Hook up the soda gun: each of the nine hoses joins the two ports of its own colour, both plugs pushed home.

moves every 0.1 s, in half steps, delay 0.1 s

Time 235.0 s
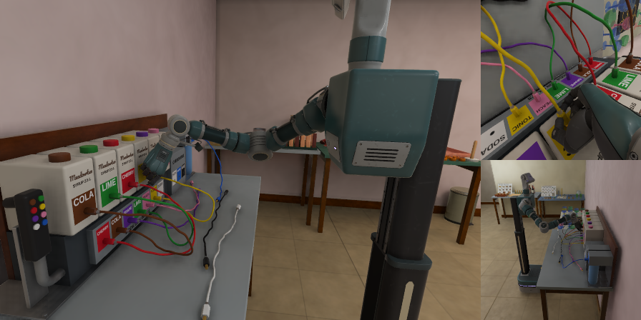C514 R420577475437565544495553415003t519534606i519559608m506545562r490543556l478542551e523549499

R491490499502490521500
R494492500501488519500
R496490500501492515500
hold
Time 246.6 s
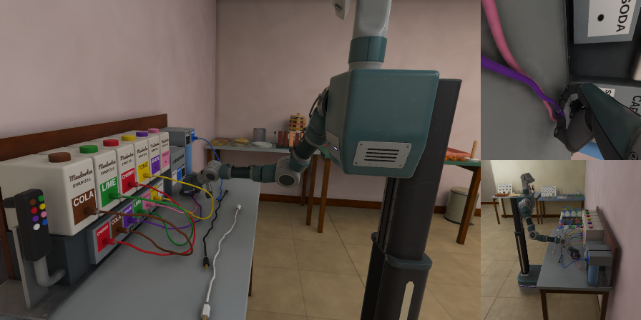C514 R445619548493571570401501489001t516538605i524563608m506545563r490542556l478542550e549572493

hold
hold
hold
Rt505517490i497482489r499501500
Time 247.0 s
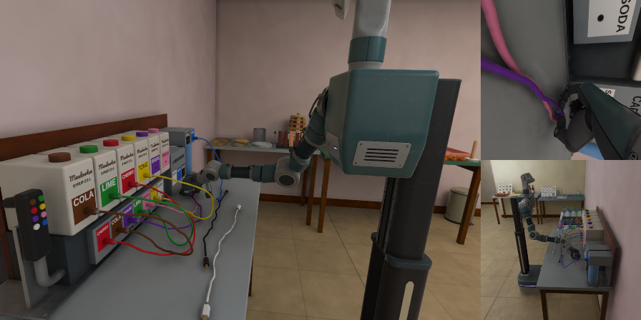C514 R445619548493571570401501489001t516538605i524563608m506545563r490542556l478542550e549572493

R501498497
hold
hold
Rt503514492i500485492
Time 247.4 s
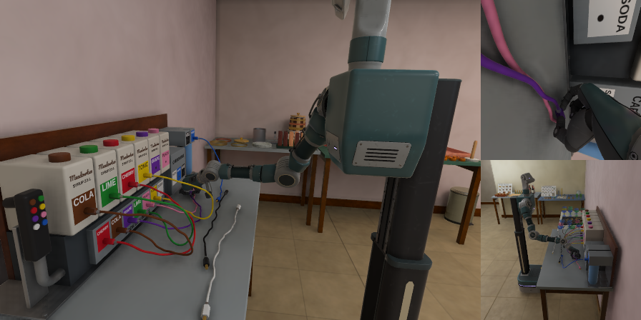C514 R445619548493571570401501489002t517537606i520563608m506545563r490543556l478542550e549572493

Rt501505498i500495498
Rt500500499i502500500
Rt500499499i503502500
Rt500498500i501503500
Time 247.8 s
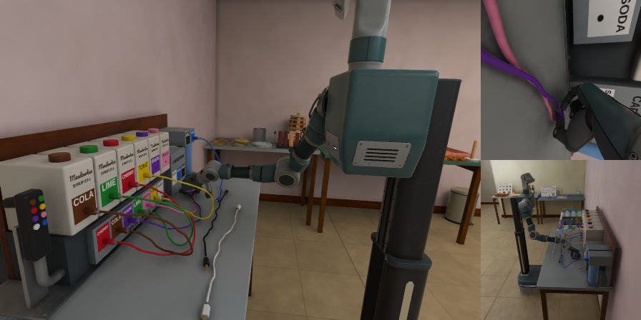C514 R445619548493571570401501489004t517535606i521564608m506545563r490543556l478542550e549572493

Rt500498501i500503500
Rt500493500i500504500m500500502r500499501l500499501
Rt500493500i498502500m500499506r500500503l501497503
Rt500494500r500499505l500499504
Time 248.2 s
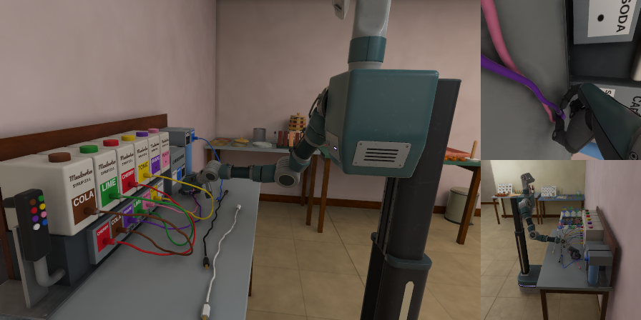C514 R445619548493571570401501490012t517529606i519568608m506544567r490543558l478540553e549572493

Ri498500500m500500506r501497505l500499503
Ri498500500m500500506r500498505l501499505
Rr500499505l501499504
Rl501500504
